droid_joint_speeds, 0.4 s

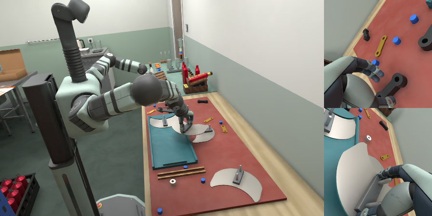R joints 125 43 49 119 33 5 -58, 484 -126 903, 0 -1 -100, 76 65 -1, 68, tips 12 2 105, 20 82 105, 6 83 106, -8 35 49. L joints 120 66 40 97 30 -1 -76, 535 370 843, 0 0 -100, -96 28 0, 38, tips 13 -14 104, 20 -64 105, 6 -64 105, -8 -34 55. Torso joints 680. Base. Camera 181 -954 1434, 21 88 -43, 96 -28 -10

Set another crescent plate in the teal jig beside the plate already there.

[-0.10, -0.37, 0.14, 0.02, -0.31, -0.40, -0.56, 0.34, 0.000, 0.000, 0.000, 0.000, 0.000, 0.000, 0.000, 0.000, 0.000, 0.000, 0.002, -0.004, 0.00, 0.00, 0.00, 0.00, 0.00, 0.00, 0.00, 0.53, 0.000, 0.000, 0.000, 0.000, 0.000, 0.000, 0.000, 0.000, 0.000, 0.000, 0.000, 0.000, 0.000, 0.000, 0.000, 0.000]
